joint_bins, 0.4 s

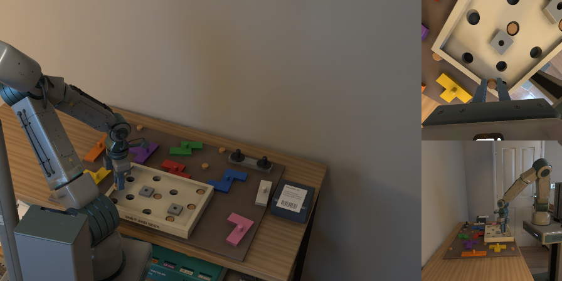R joints -64 42 -67 134 60 45 6, 411 54 87, 1 0 -100, -80 -60 0, 22. Torso joints 539. Base. Camera -980 -472 1363, 79 14 -59, 21 -98 6

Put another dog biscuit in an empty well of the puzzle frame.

123 123 134 148 143 113 115 42 129 128 128 128
